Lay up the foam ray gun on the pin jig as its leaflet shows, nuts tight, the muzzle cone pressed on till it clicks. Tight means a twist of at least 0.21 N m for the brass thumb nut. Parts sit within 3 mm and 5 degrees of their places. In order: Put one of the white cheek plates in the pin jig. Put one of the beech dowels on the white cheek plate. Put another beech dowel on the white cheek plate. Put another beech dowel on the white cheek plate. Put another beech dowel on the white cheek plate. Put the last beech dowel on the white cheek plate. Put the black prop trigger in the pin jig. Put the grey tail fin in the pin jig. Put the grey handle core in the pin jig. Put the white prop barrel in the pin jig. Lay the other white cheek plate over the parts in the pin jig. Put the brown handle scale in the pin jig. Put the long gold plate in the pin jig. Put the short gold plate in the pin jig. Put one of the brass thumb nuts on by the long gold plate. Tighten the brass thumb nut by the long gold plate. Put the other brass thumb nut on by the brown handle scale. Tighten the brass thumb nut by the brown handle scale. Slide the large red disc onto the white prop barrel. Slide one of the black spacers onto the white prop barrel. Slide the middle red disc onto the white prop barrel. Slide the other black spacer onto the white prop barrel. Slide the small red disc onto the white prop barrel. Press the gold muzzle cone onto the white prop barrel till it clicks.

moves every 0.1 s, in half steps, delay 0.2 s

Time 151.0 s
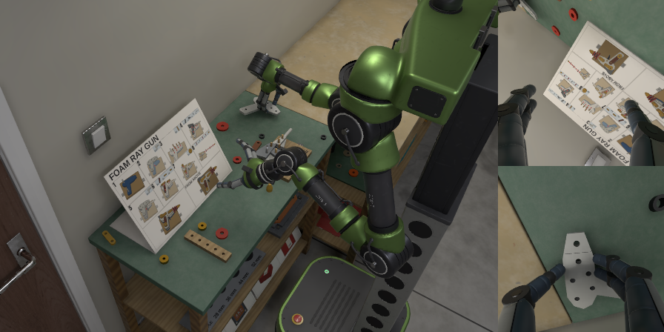C547 R529812621499600499430498429040t500469645i512525647m488526647e590754561 L499771507440534572459565436126t500574646i512427646m488427646e593756412

L610496602586484460500
L613504595588480450500
L611514584586476440500
L609524574583472431500
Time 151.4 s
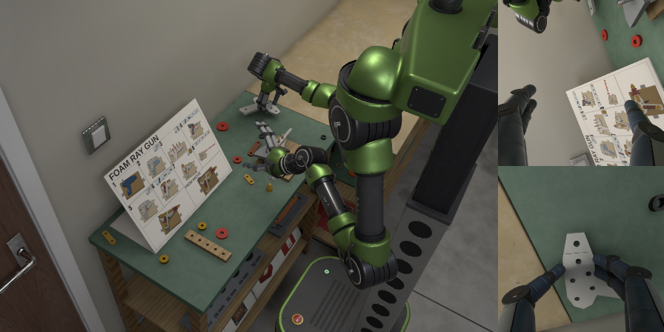C547 R529812621499600499430498429040t500469645i512525647m488526647e590754561 L516770525436508576481595474126t500574646i512427646m488427646e578756404

L601540558578466424500
L595552547571460419500
L584570533564456414500
L573584523558450413500
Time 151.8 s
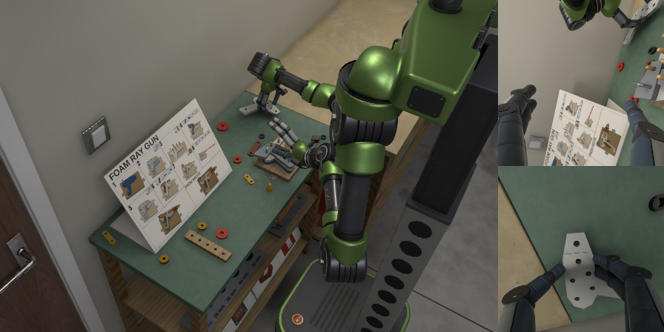C547 R529812621499600499430498429040t500469645i512525647m488526647e590754561 L533775536423504564523595521126t500574646i512427646m488427646e565759410

L559598512550446413500
L546604506543442416500
L533600500535444425500
L521588498529446436500
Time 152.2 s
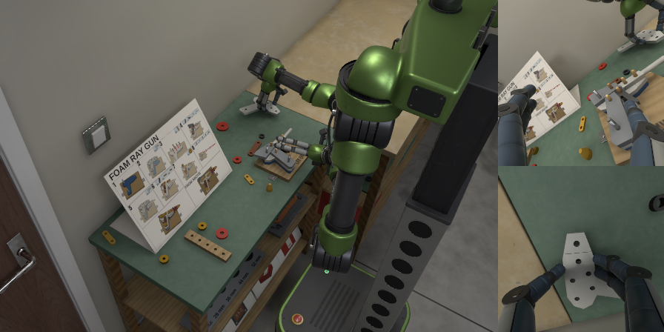C547 R529812621498600499430498429040t500469645i512525647m488526647e590754561 L543791538414529543550563559126t500574646i512427646m488427646e562762420

L513570496524452445500
L507554497522458455500
L503532496515472470500
hold
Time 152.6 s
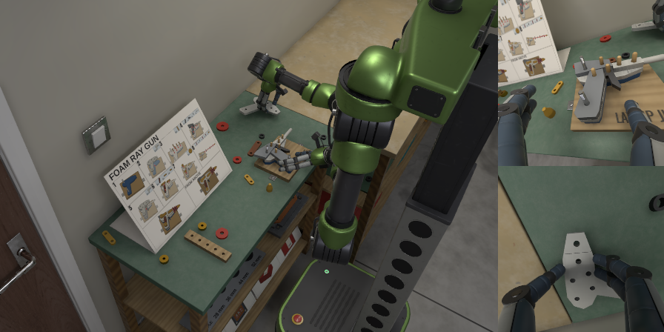C547 R529812621498600499430498429040t500469645i512525647m488526647e590754561 L546805538418553524546534582126t500574646i512427646m488427646e564764426

L501504496
L503502496500498498500
L502500498
hold
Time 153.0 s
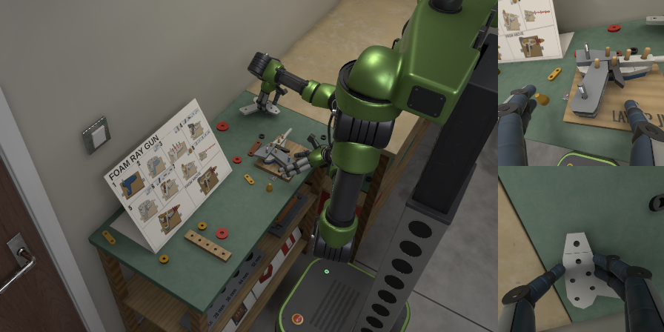C547 R529812621498600499430498429040t500469645i512525647m488526647e590754561 L546807538421557521542528586126t500574646i512427646m488427646e564764427

L496498499
L486500500
L478500500
L475500502
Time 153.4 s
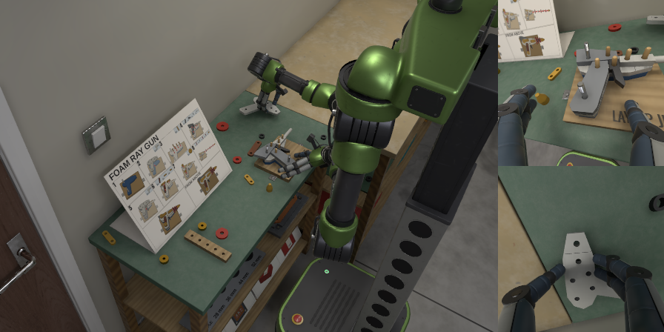C547 R529812621498600498430498429040t500469645i512525647m488526647e590754561 L545807538421557520542528586126t500574646i512427646m488427646e564764427

L477498504
L481496503
L487494502
L494492501
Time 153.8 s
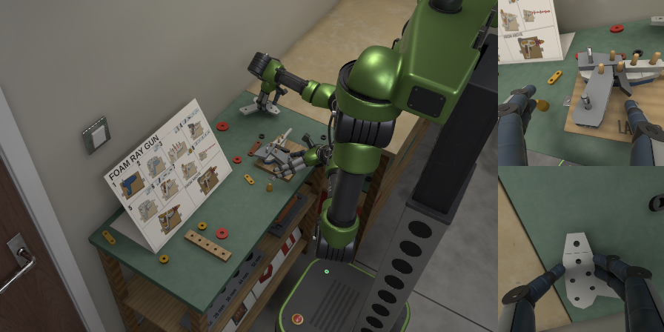C547 R529812621498600499430498429040t500469645i512525647m488526647e590754561 L541807538421557520542528586126t500574646i512427646m488427646e565764427

L498492500
hold
hold
Rt500516496m500488496
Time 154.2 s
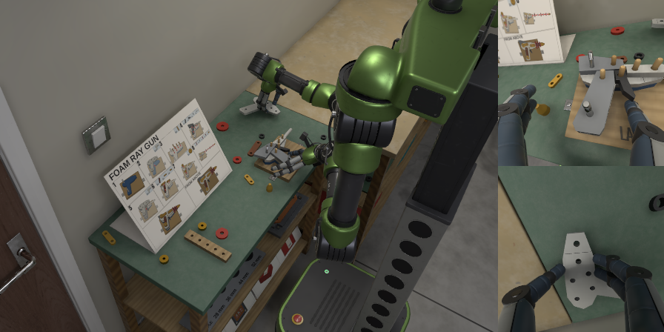C547 R529812621498600499430498429040t500469645i512525647m488526647e590754561 L540806539421557520542528586126t500574646i512427646m488427646e566764427

hold
hold
hold
hold
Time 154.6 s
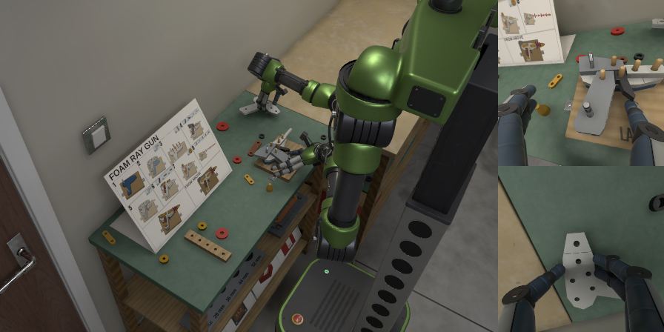C547 R529812621498600499430498429040t500468645i512525647m488526646e590754561 L540806539421557520542528586126t500574646i512427646m488427646e566764427

L503500496
hold
hold
hold
R503478482500484500500
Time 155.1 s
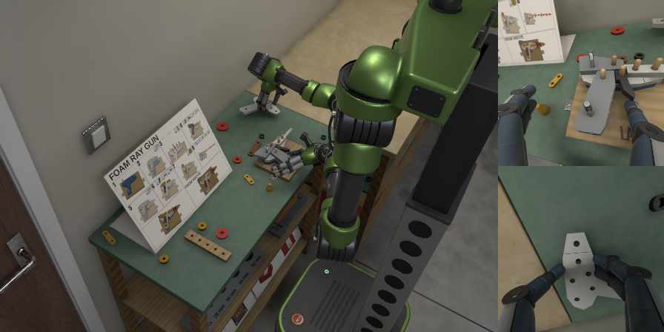C547 R529812621498600499430498429040t500468645i512525647m488526646e590754561 L540806538421557520542528586126t500574646i512427646m488427646e566764427

R507456463500466500500
R508440430500442500500
R513434403500424502500
R514436387500410502500
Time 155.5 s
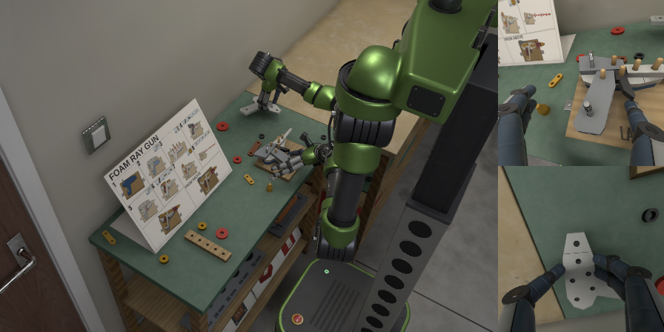C547 R530806616499600498443498418040t500468645i512525647m488526646e594757557 L540806539421557520542528586126t500574646i512427646m488427646e566764427

R517438381500402502500
R516446383500396500500
R516454387500394500500
R513466389498394502500
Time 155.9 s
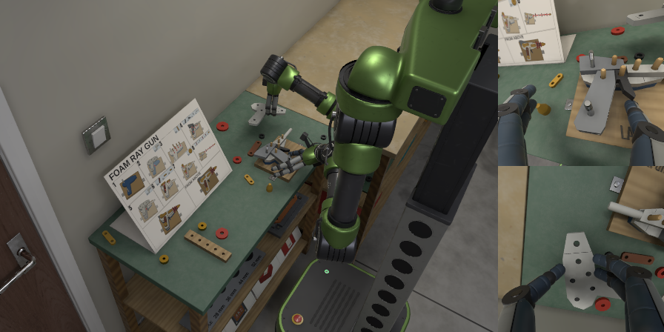C547 R532796596499600498495498400040t500468645i512525647m488526646e607763545 L540806538421557520542528586126t500574646i512427646m488427646e566764427

R514476387498394502500
R512488382498398502500
R512500384498406502500
R511512402498420502500
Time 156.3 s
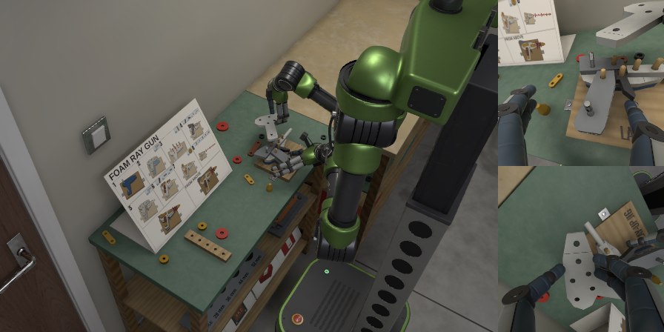C547 R534791577501600497555497416040t500468645i512525647m488526646e620765539 L540806538421557520542528586126t500574646i512427646m488427646e566764427

R509520426498436502500
R504516456498460502500
R502510478
hold
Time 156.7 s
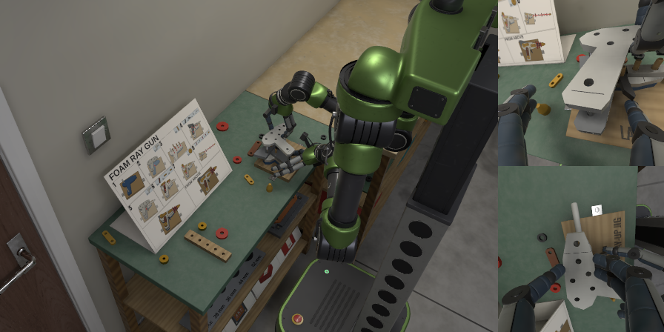C547 R535794563501600498584497445040t500468645i512525647m488526646e629765536 L540806538421557520542528586126t500574646i512427646m488427646e566764427

hold
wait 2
R502502498502500500500
R505506497
R505510497
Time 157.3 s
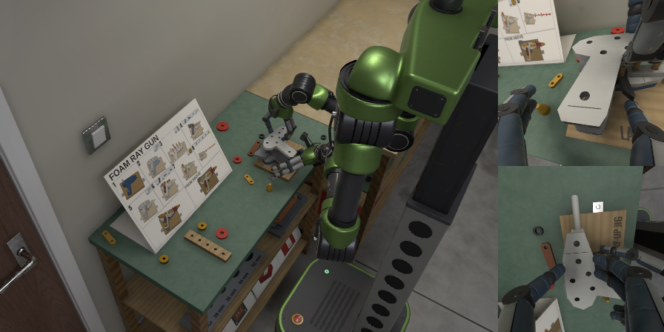C547 R535794562501600497585497447040t500468645i512525647m488526646e629765536 L540806538421557520542528586126t500574646i512427646m488427646e566764427

R503512496
R502508498
hold
hold
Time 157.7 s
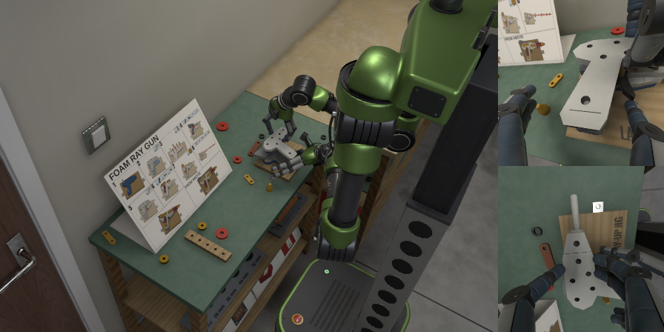C547 R536796562501600498585498447040t500468645i512525647m488526646e630765536 L540806538421557520542528586126t500574646i512427646m488427646e566764427

hold
R502504500
R502510500498500502500
R502514500
R502514500
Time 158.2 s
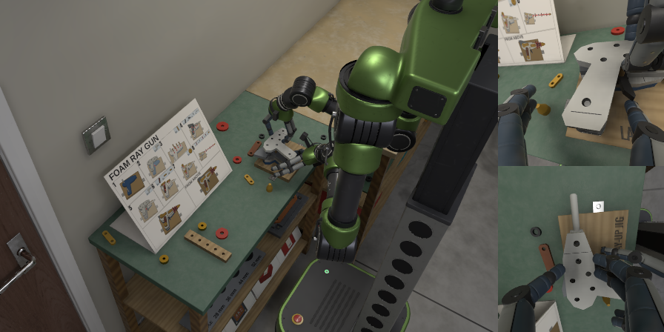C547 R536797562501600497585498447040t500468645i512525647m488526646e631765536 L540806538421557520542528586126t500574646i512427646m488427646e566764427

R502512498
R502512498
hold
hold
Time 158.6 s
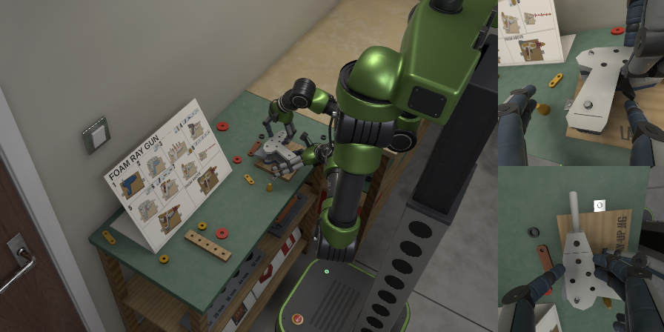C547 R536800562501600497585498447040t500468645i512525647m488526646e632765535 L540806538421557520542528586126t500574646i512427646m488427646e566764427

hold
hold
R500504498502500498500
R500510498
R500516498
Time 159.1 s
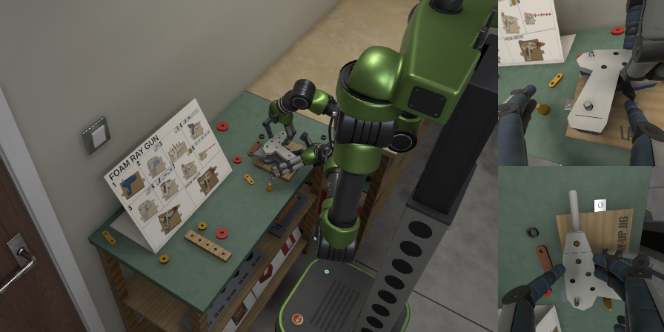C547 R536800562501600497585498447040t500468645i512525647m488526646e632765535 L540806538421557520542528586126t500574646i512427646m488427646e566764427

R502518498502500500500
hold
R502506498
hold
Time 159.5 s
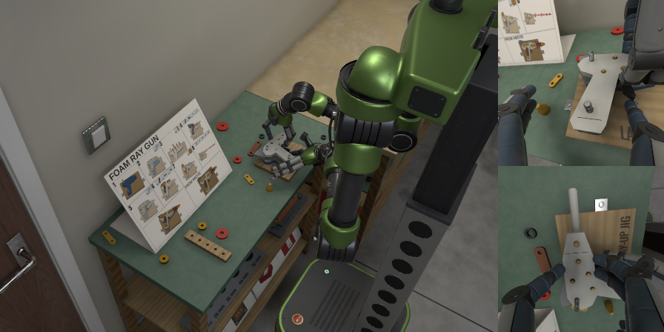C547 R536803562501600498585498447040t500468645i512525647m488526646e632765535 L540806538421557520542528586126t500574646i512427646m488427646e566764427

hold
Rt500508499i500494499m500494499
Rt500500501i500500501m500500501
Rt500498500i500501500m500501500
Rt500498500i500502500m500502500
Rt500497499i500503499m500503499
hold
Ri500502500m500503500
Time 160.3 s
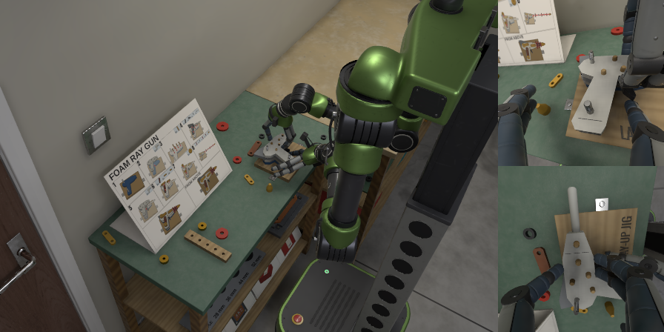C547 R536803562501600498585498447044t500466645i512527647m488527646e632765535 L540806538421557520542528586126t500574646i512427646m488427646e566764427

Rt500502500m500503500
R502494498m500503501
R502482498
R500468498
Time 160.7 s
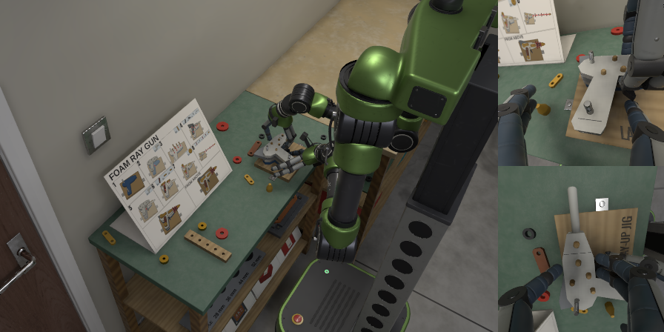C547 R536803562501600498585498447047t500465645i512530647m488530646e632765535 L540806538421557520542528586126t500574646i512427646m488427646e566764427

R500458498m500499500
R500462498i500504500m500501500
hold
Ri500503500
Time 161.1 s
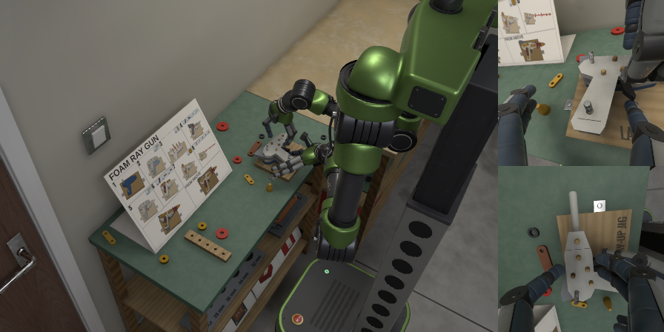C547 R536798562501600498585498447047t500466645i512530647m488532647e631765536 L540806538421557520542528586126t500574646i512427646m488427646e566764427

hold
hold
L509502497
L517504497
L528504493
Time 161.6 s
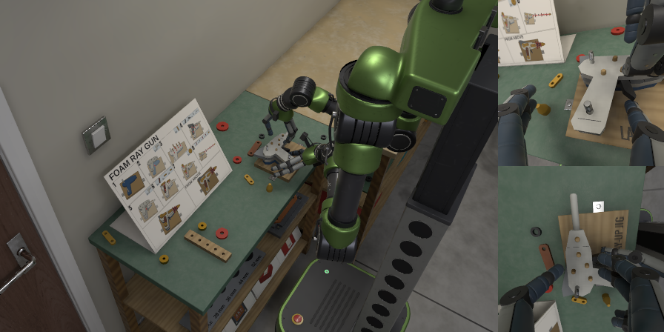C547 R536797562501600498585498447049t500466645i512533647m488532647e631765536 L540806538421557520542528586126t500574646i512427646m488427646e566764427

L536496492
L530480491
L519466495
L509470497
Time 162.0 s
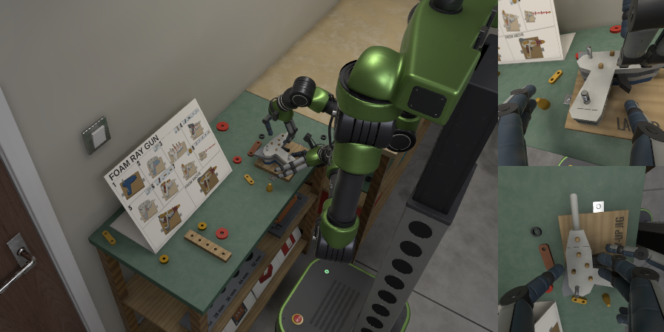C547 R536797562501600498585498447049t500466645i512533647m488532647e631765536 L545807538421557520542528586126t500574646i512427646m488427646e564764427

hold
L502494498
hold
hold
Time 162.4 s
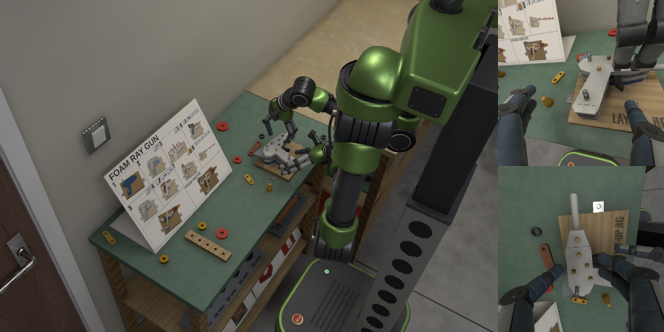C547 R536797562501600498585498447049t500466645i512533647m488532647e631765536 L546802537421557520542528586126t500574646i512427646m488427646e564764427

L494474487503496494500
L485450469506492489500
L470432440509484481500
L454428413512478476500
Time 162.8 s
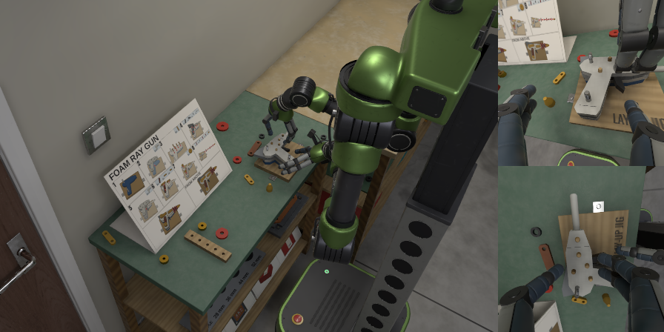C547 R536797562501600498585498447049t500466645i512533647m488532647e631765536 L545799535422559520541526587126t500574646i512427646m488427646e564763425

L439432396513470474500
L430438388513464474500
L422444389513456474500
R502498500 L415452394513448474500
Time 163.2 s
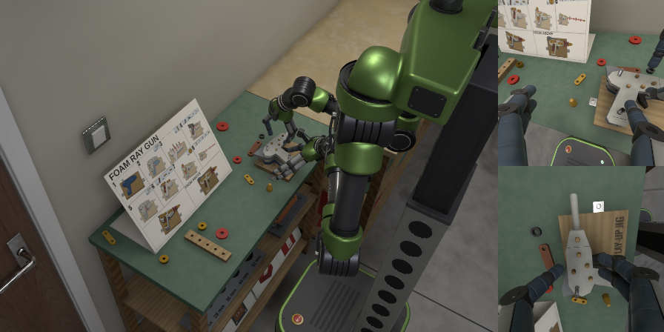C547 R536797562501600498585498447049t500466645i512533647m488532647e631765536 L536788519429570513530513594126t500574646i512427646m488427646e566759410

L408462399513440472500
L401472406515434470500
L396482411519432473500
L393490416521432473500
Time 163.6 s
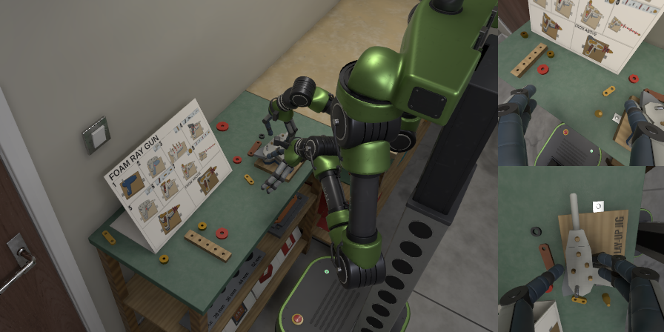C547 R536796562501600498585498447049t500466645i512533647m488532647e631765536 L520781501441581498499502600126t500574646i512427646m488427646e581756406

L390498418523434476500
L387502417525434476500
L384506411524436478500
L385506405525440482500
